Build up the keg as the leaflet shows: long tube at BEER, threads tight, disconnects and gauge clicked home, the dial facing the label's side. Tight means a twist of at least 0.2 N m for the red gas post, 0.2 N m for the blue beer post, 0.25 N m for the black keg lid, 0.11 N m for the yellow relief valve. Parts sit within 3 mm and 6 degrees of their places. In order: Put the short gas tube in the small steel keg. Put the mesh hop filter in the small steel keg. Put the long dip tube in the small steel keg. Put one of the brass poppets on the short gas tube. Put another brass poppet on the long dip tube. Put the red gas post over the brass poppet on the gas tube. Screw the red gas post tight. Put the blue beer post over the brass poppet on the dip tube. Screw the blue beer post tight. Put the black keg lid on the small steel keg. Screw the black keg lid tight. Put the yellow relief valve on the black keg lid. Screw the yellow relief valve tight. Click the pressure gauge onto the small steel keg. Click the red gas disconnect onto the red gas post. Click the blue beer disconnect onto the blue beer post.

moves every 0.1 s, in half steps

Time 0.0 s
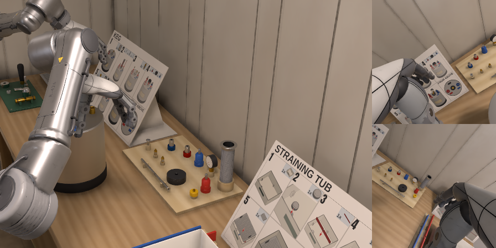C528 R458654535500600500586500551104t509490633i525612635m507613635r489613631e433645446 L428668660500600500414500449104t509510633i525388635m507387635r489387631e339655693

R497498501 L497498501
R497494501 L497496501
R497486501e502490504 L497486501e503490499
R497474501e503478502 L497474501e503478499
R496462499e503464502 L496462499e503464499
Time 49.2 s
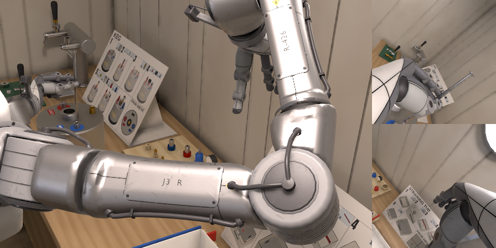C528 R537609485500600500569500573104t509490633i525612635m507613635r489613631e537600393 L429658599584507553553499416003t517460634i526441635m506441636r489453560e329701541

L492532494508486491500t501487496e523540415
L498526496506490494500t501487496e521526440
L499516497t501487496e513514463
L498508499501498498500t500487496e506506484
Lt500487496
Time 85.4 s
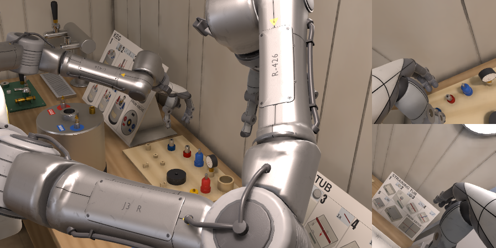C528 R541609462500600500582500557104t509490633i525612635m507613635r489613631e523600371 L502704635500600499425499434052t513483634i525415636m507415636r489457571e397642609

L539570536503424499500
L532568528504430501500e607548437
L518556517504444501500
L507542507504460501500
L499528502503476499500
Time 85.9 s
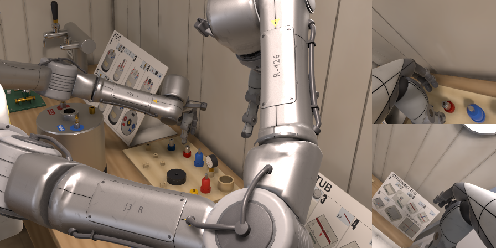C528 R541609462500600500582500557104t509490633i525612635m507613635r489613631e523600371 L510722643500600499477499403052t513483634i525415636m507415636r489457571e418653596

L497518501503486499500
L497510501
hold
hold
hold
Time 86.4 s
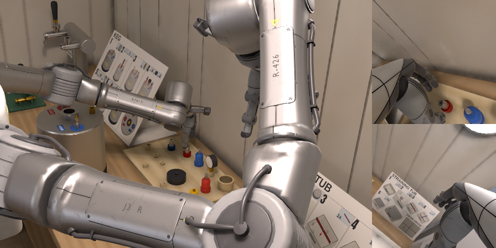C528 R541609462500600500582500557104t509490633i525612635m507613635r489613631e523600371 L511725644500600500483500401052t513483634i525415636m507415636r489457571e421655593

hold
L495532497t501496500i500504500m500504500
L495560497t501492500i500508500m500507500
L495558497t502490500i500511500m500510500
L497534498t502489500i500511500m500511500
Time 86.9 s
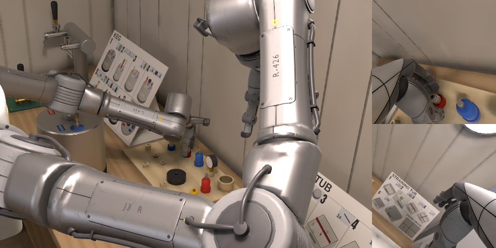C528 R541609462500600500582500557104t509490633i525612635m507613635r489613631e523600371 L510734643500600500483500401035t514475634i525424636m507423636r489457571e423659589

L496518499t502489500i500511500m500511500
L496508499t502489500i500507500m500511500
L496502499t501494500i500507500m500506500
Lt500499499i500503499m500501499
Lt501490496i499507497m500505497r500500499
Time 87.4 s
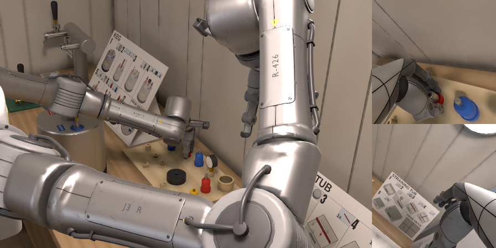C528 R541609461500600500582500557104t509490633i525612635m507613635r489613631e523600371 L510736643500600500483500401020t515469635i526432636m507432636r489457571e424661588

Lt502480493i498511496m499509495r500500497
Lt503473491i498513496m499512495
Lt503474491i498513496r500500497
Lt502475491r500500497
Lt502476491r500500497
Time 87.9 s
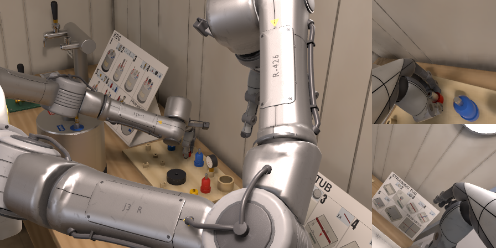C528 R541609461500600500582500557104t509490633i525612635m507613635r489613631e523600371 L510736643500600500483500401017t516466634i526433636m506433635r490457567e424661588

Lt502476491r500500497
Lt502476491r500499497
L497496501t502476491r500499497
L497490501t502476491r500499497
L497480501500498500500t502476491i497514495
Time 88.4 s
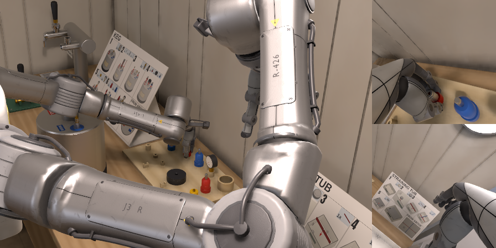C528 R541609462500600500582500557104t509490633i525612635m507613635r489613631e523600371 L510736643500600500483500401017t516466634i526433636m506433635r489456562e424661588

L496470499500496500500t502477491r500499498
L495458497500492500500t502477491e501478513
L493442496500488500500t502476491r499498499
L488424492500484500500t502476492
L480410487498480499500t501477492
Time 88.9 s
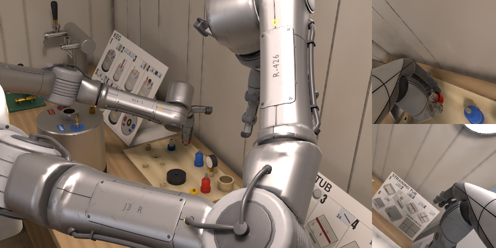C528 R541609462500600500582500557104t509490633i525612635m507613635r489613631e523600371 L509724642500600501492501400017t516466634i526433636m506433635r489454560e421655593

L473400482497476501500t501477492
L466400475499476502500t501476491e485464526
L459404468499476502500t501476491
L452408463499476502500t501476491
L447414460498474503500t501476491
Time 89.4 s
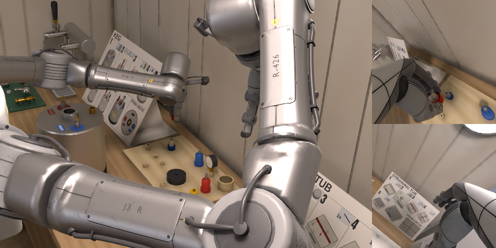C528 R541609462500600500582500557104t509490633i525612635m507613635r489613631e523600371 L499697634501600501515501401017t516466634i525433636m506433635r489453560e413648601

L442420457498474503500t501476492
L440422453499476502500t501476492e477470520
L437424450499476502500t501476492e473440530
L435428449498476503500t501476491e473398537
L435434449496476502500t501476491e474374535
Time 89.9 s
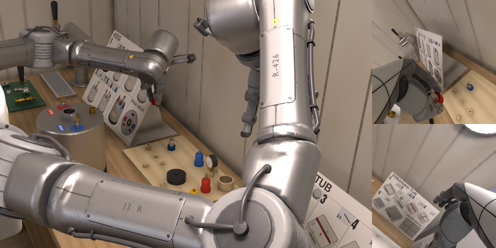C528 R541609462500600500582500557104t509490633i525612635m507613635r489613631e523600371 L484678622501600502536501407017t516466634i525433636m506433635r489453560e405636608

L438444456496478502500t501476491e481376525
L446454462496482502500t500476491e486402514
L456470468495486504500t500477491e488436507
L466490475498488503500t500477491e496464502
L475502483498490503500t500477491e501482503
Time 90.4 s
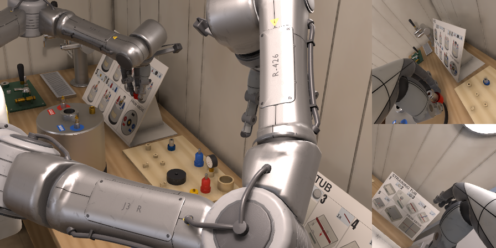C528 R541609462500600500582500557104t509490633i525612635m507613635r489613631e523600371 L473670614501600501548501412017t516466634i525433636m506433635r489453560e399614612

Lt500477492
Lt500477492
Lt500477492
Lt500477492
Lt500477492 B499501504
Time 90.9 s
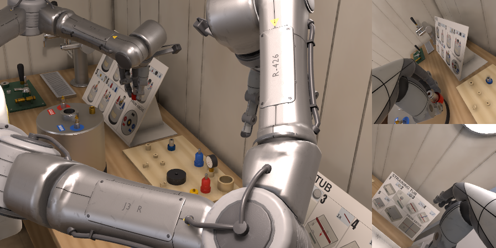C528 R541609462500600500582500557104t509490633i525612635m507613635r489613631e523600371 L472671613500600500550500414017t516466634i525433636m506433635r489453560e399613612

Lt500477492 B498503517
Lt500476492 B495506535
Lt500476492 B492508551
Lt499476492 B491510561
Lt499476492 B491511564
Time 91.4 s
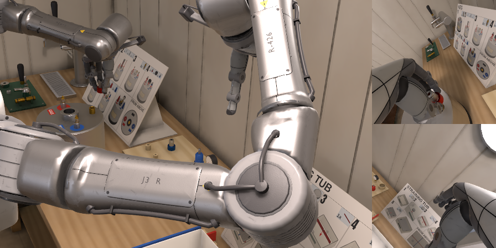C528 R535609483500600500573500568104t509490633i525612635m507613635r489613631e529600391 L446671623499600500562500421017t516466634i525433636m506433635r489453560e373613613

Lt499476491 B491511561
Lt499476491 B492509550
Lt499476491 B495506535
Lt499476492
Lt499477492
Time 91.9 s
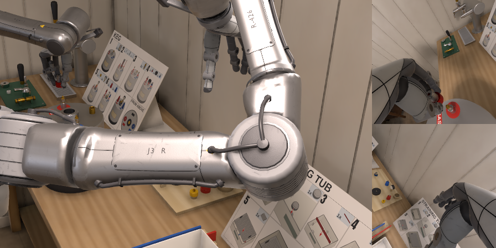C528 R524608506500600500562500578104t509490633i525612635m507613635r489613631e533600414 L414671631500600500573500431017t516466634i525433636m506433635r489453560e345613609

Lt499477492
Lt499476492
Lt499476492
Lt499476492
Lt499476491
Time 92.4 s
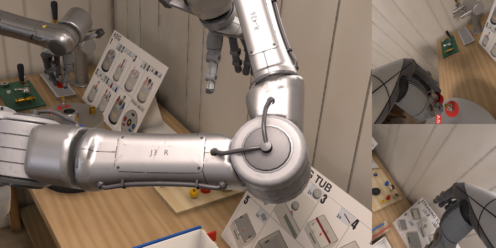C528 R524609506500600500562500578104t509490633i525612635m507613635r489613631e533600413 L415671631500600500573500431017t516466634i525433636m506433635r489453560e346613610

Lt499476491
Lt498476491
Lt498477492
Lt498477492
L497504498t498477492
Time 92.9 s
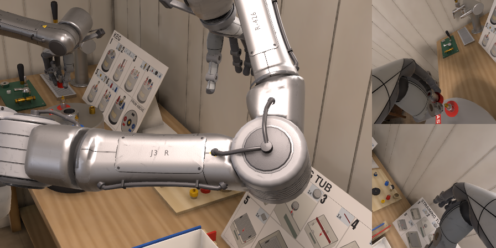C528 R525609505500600500562500578104t509490633i525612635m507613635r489613631e533600413 L415671631500600500573500431017t516466634i525433636m506433635r489453560e346613610

L498516499t498477492m501510496e506500502
L498524499t498477492e506496502
L498522499t498477492e506498502
L499516497t498476492e506498502
L498512499t498476492e510492499
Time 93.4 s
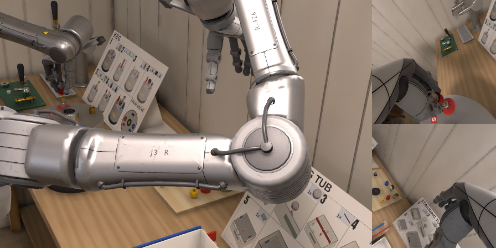C528 R525609506500600500562500578104t509490633i525612635m507613635r489613631e533600413 L415676631500600500573500431017t516467634i526433636m507433635r489453560e346612610

L498506499t498476491e504486501
Lt498476491e507488500
Lt498476491
Lt498476491
Lt498476492
Lt498476492
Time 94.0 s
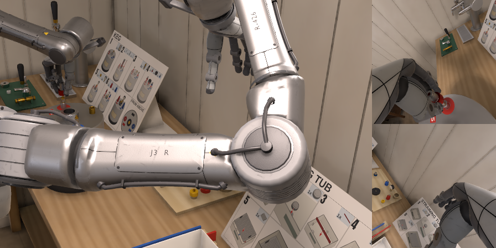C528 R525609505500600500562500578104t509490633i525612635m507613635r489613631e533600413 L415677631500600500573500431017t516466634i526433636m508433635r489453560e347610610

Lt498476492
Lt498476491
Lt498476491
L496500499t498476491
Lt498476491
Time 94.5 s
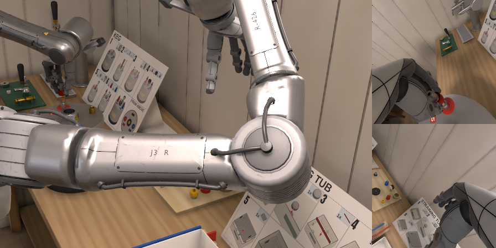C528 R525609505500600500562500578104t509490633i525612635m507613635r489613631e533600413 L415677631500600500573500431017t516466634i526433636m508433635r489453560e347610610

Lt498476492
Lt498476492
Lt498476492
Lt498476491e504494501
Re502502508 L496500499t498476491
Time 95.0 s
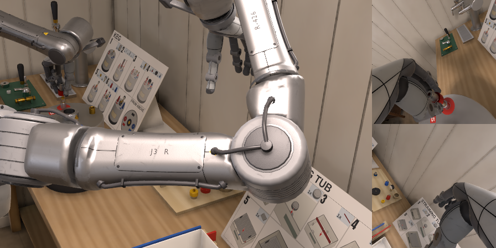C528 R525608506500600500562500578104t509490633i525612635m507613635r489613631e533599413 L415677631500600500573500431017t516467634i526433636m508433635r489453560e347610610

Lt498476491e503486499
L494504498t498476491e506480499
L498500499501502498500t498476491e503482499
L498504499t498477491e507496500
L498506499t498477492
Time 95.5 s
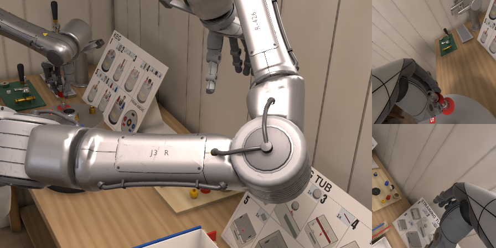C528 R525609505500600500562500578104t509490633i525612635m507613635r489613631e533600413 L415678631500600500572500431017t516466634i526433636m508433635r489453560e347606609

L498508499t498477492
L497510498t498476492
L498510499t498476492
L498510499t498476492
L497510498t498476491
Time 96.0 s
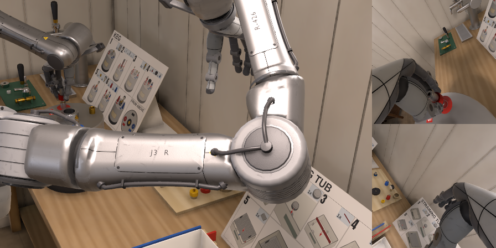C528 R525609505500600500562500578104t509490633i525612635m507613635r489613631e533600413 L415681631500600500572500431017t516467634i526433636m508433635r489453560e348608609

L496510499t498476491
L496510499t498476491
L498508499t498476491
L498508499t498477492
L498510499t498477492
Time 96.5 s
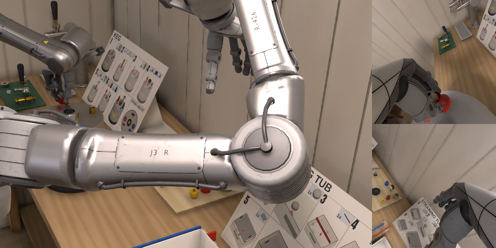C528 R525609505500600500562500578104t509490633i525612635m507613635r489613631e533600413 L415684631500600500572500431017t516466634i526433636m508433635r489453560e348609610

L498510499t498477492
L498510499t498476491
L497508501t498476491
L496508499t498477491
Lt498476491
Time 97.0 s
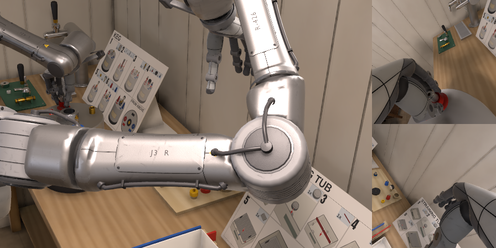C528 R525609505500600500562500578104t509490633i525612635m507613635r489613631e533600413 L415687631500600500572500431017t516467634i526434635m508433635r489453560e348611610

Lt498476492m499510496
Lt498476492
Lt498476492
Lt498475491
L497502498500510500500t498475491
L497502498500526500500t498475491
L497502498500546500500t498476492
L496502499500566500500t498476492e455486496
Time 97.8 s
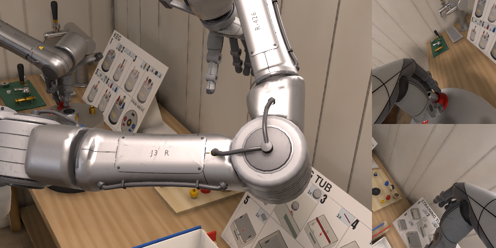C528 R525609505500600500562500578104t509490633i525612635m507613635r489613631e533600413 L415687631500600501563500422017t516467634i525434635m507434635r489453560e345611609

L496502499500588500500t498476492
L497500498498606499500t498475491
L494500498498616499500t498475491e399482478
L494500498500618500500t498476492
L495500497501618498500t498476492
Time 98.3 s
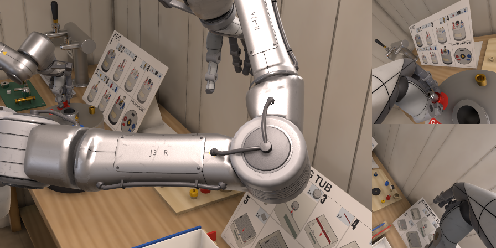C528 R524609505500600500562500578104t509490633i525612635m507613635r489613631e533600413 L415687631499600500472500404017t516467634i525434635m507434635r489453560e323605605

L495500497499616497500t498476492e431474473
L494500498499606497500t498476492
L495502497498596499500t498476492
L495500497498584499500t498477491
L494500498499566497500t498477492e538438501
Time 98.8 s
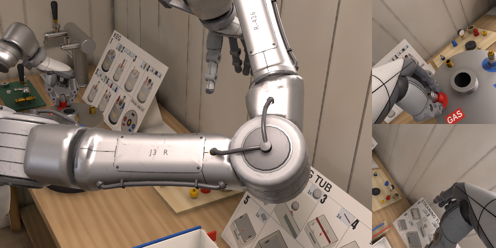C528 R524609506500600500562500578104t509490633i525612635m507613635r489613631e533600413 L415687631499600500407499464017t516466634i526433635m507433635r489453560e315596601

L494500501499552497500t498477492e545444504
L494500501500546500500t497477492e539472507
L496500499501544503500t497478492e519514511
L496500499501554503500t497478492e503556514
L496500499499572502500t497478492
